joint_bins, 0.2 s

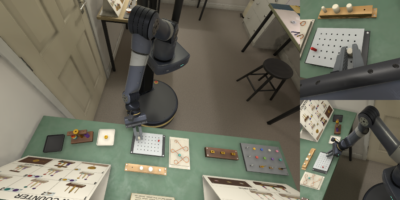R joints 56 61 91 111 33 35, 469 -404 45, 73 -19 -65, -24 -97 0, 14. Torso joints 546. Camera 680 -506 802, -43 30 -85, 50 86 6

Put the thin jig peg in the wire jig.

128 131 127 131 129 125 0 128
